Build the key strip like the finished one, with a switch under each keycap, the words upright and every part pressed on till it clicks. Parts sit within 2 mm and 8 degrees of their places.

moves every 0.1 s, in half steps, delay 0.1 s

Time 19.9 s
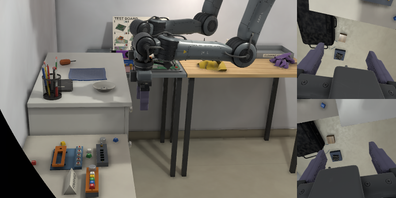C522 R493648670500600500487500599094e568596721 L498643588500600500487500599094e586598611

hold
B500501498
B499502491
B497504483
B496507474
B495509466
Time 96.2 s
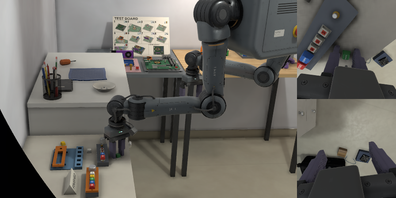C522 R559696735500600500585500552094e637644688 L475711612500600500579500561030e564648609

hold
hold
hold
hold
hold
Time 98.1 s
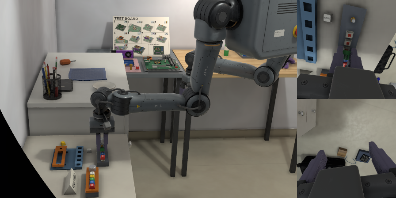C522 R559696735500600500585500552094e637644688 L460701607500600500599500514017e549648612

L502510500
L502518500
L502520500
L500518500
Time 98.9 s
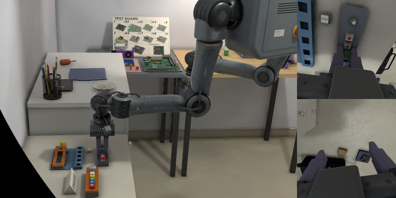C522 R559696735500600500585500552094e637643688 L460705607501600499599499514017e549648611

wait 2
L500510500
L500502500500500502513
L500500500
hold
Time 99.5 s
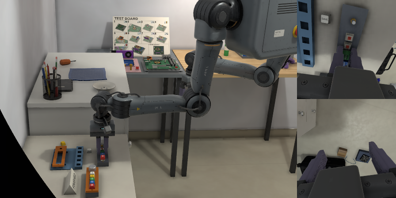C522 R559696735500600500585500552094e637644688 L461705607500600500599500514017e550648611

hold
hold
hold
L500496500
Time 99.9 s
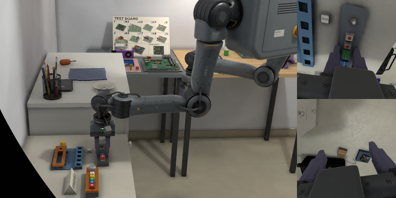C522 R559696735500600500585500552094e637644688 L460705607500600500599500514030e550648611

L496476504
L487458509500500500506
L457462526
L428478541
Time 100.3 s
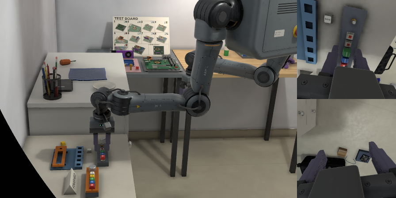C522 R560696735500600500585500552094e637644688 L459700608500600500599501514036e549648613

L413490549
L410496551
L412500551
L412500553
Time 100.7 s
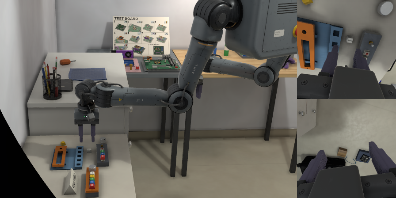C522 R559696735500600500585500552094e637644688 L439697619500600499599500514036e526643612

L414500554500502500500
L417500550
L434504540
L453510527
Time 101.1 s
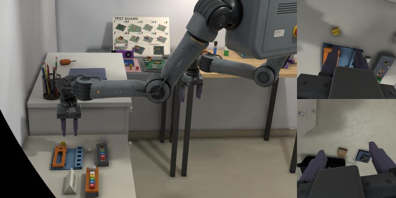C522 R559696735500600500585500552094e637644688 L421697630501600499599500513036e507632615

L478514514
L493512505
hold
hold
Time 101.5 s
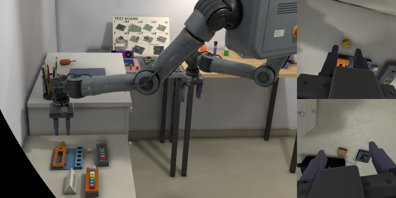C522 R559696735500600500585500552094e637644688 L416699633500600499599500513036e503629615

hold
L502506500500524500494
L502510500500548500500
L502512500502564500500
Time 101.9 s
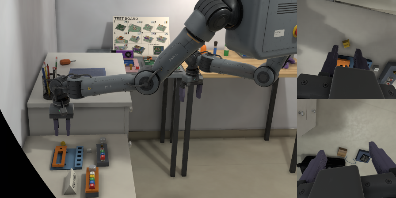C522 R559696735500600500585500552094e637644688 L416700633500600499600500506036e503629615

L502514502502574500500
L502516502500578500500
L502516502500578500500
L502518502500576500500
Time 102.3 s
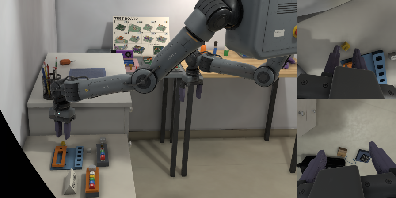C522 R559696735500600500585500552094e637644688 L417704633500600500585500447030e498626611

L502522502500568500500
L502528500502542498500
L500530500
L500520500
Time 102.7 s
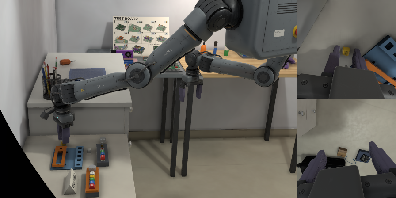C522 R559696735500600500585500552094e637644688 L417709634501600500556500417030e494621611

L500506502500498502470
hold
L500502500500500500500
hold
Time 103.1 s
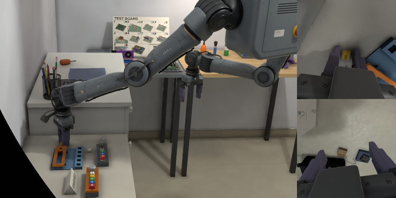C522 R559696735500600500585500552094e637644688 L417711634500600500557500418030e494621611

hold
hold
hold
hold
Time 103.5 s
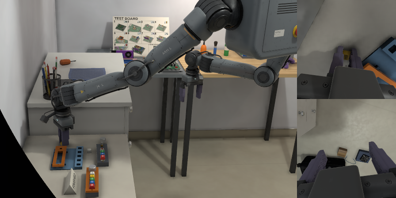C522 R559696735500600500585500552094e637644688 L417711634500600500557500418017e494621611

L500474500e513514495
L508452499500494500500
L534448485500476500500
L561456470500456498500
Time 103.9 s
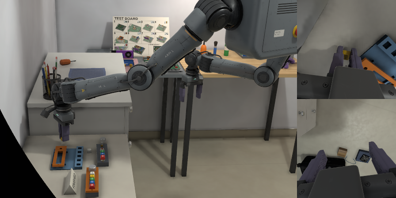C522 R559696735500600500585500552094e637644688 L418704634499600501560501420017e497624610

L581476454500442498500
L589492451498434498500
L593498451498432498500
L593498451498432498500
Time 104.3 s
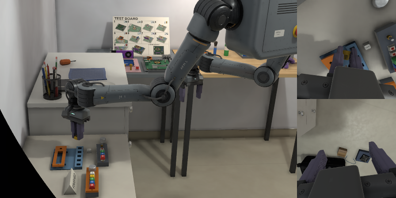C522 R559696735500600500585500552094e637644688 L436699624499600500589501454017e517639611

L591498451498432498500
L587498453498434498500
L572504463500448500500
L551510475500464500500
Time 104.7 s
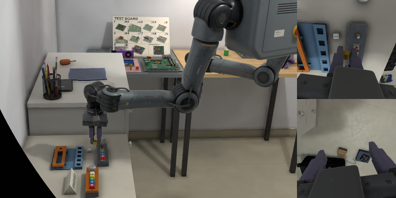C522 R560696735500600500585500552094e637644688 L457698613500600500600500505017e543647616

L525512487500480498500
L506510497
L498506500
hold
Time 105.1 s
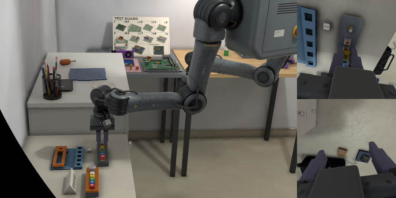C522 R559696735500600500585500552094e637644688 L460700611500600500599500514017e546648616

hold
hold
L500510502
L502520502
L502520500500500502500
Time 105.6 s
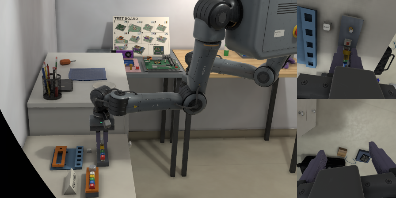C522 R559696735500600500585500552094e637644688 L460701611500600500599500514017e546648615

L500518500
L500518500
L500518500
L500518500
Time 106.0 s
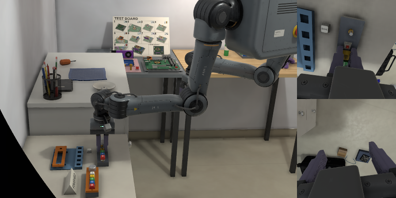C522 R559696735500600500585500552094e637644688 L460705611500600500599500514017e547648612

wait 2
L500510500
L500502500500500500513
L500500500
hold
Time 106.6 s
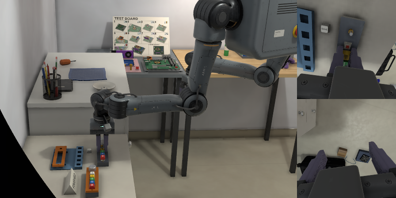C522 R559696735500600500585500552094e637644688 L460705611500600500599500514017e546648612

hold
hold
hold
L500496502
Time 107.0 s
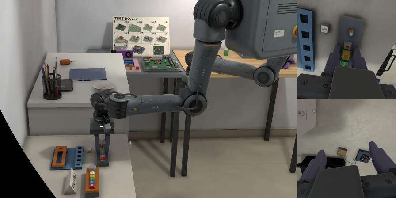C522 R559696735500600500585500552094e637644688 L460705611500600500599500514030e546648612

L498476502500506500500
L496460504500516500500
L487470509500544500500
L479488512500574500500
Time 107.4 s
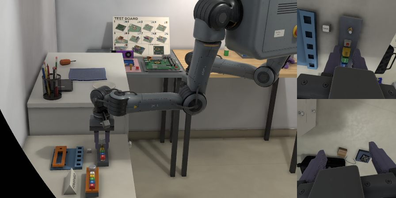C522 R559696735500600500585500552094e637644688 L459700612500600500600500508030e546648616

L475500514500586500500
L475506514500588500500
L474508515500588500500
L475510513500588500500
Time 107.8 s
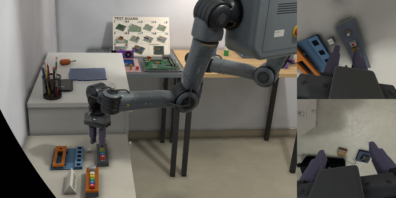C522 R559696735500600500585500552094e637644688 L454699615500600500586500449030e538646617

L475510514500586500500
L477508514500582500500
L481510512500566500500e476492479
L487514509500548500500e486496477
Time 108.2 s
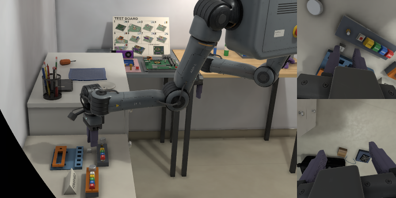C522 R559696735500600500585500552094e637644688 L448701618500600500530500405030e527643612

L496516504500526500500e492498479
L498512500e498498484
L500508500
hold
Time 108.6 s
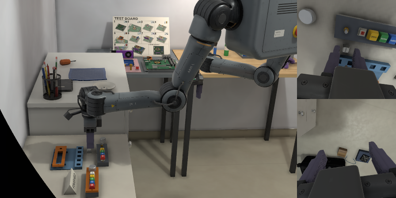C522 R559696735500600500585500552094e637644688 L447704619500600499514499401030e526643608

hold
hold
L498514500
L500528500
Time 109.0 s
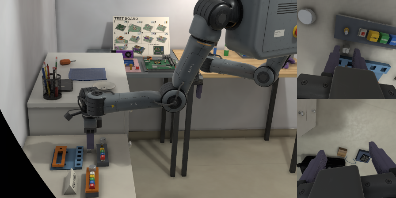C522 R559696735500600500585500552094e637644688 L447706619500600500514500401030e526643607

L500530498502498500500
L500524500
L500512502
hold
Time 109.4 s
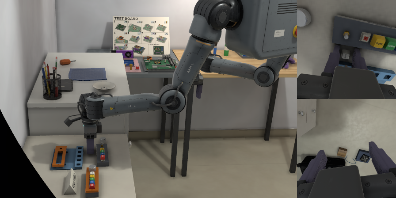C522 R559696735500600500585500552094e637644688 L447711619500600500515500401030e526642602

L500500500
L500500498500500500470
hold
L500500500
hold
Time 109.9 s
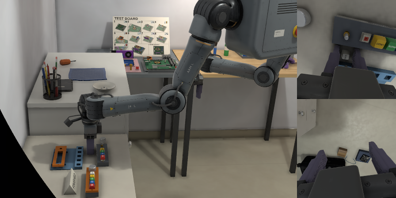C522 R559696735500600500585500552094e637644688 L447711619500600500515500401030e526642602

hold
hold
hold
hold
L500474500
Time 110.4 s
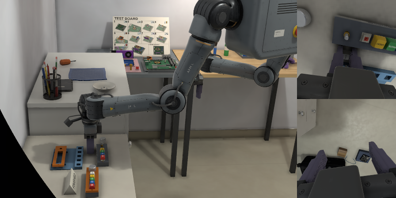C522 R559696735500600500585500552094e637644688 L447711619500600500515500401017e526642602

L502450500500492500500
L508448499500462500500
L519458496498432498500
L527474495498416498500
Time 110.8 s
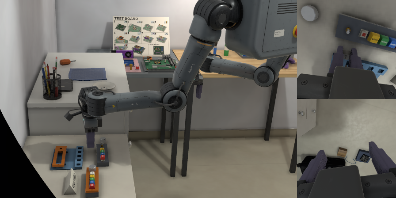C522 R559696735500600500585500552094e637644689 L447702619499600501528501404017e528644611

L527488495500410500500
L525494492500408500500
L525496494500408500500
L525496494498410500500
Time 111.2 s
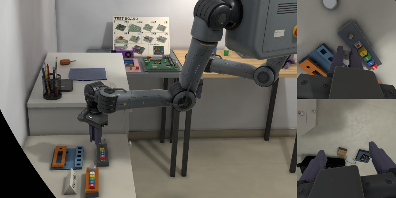C522 R559696735500600500585500552094e637644688 L454698617500600500587500450017e540646617

L525498494498414500500
L519502496500430500500
L512506497500450500500
L506510499500474500500
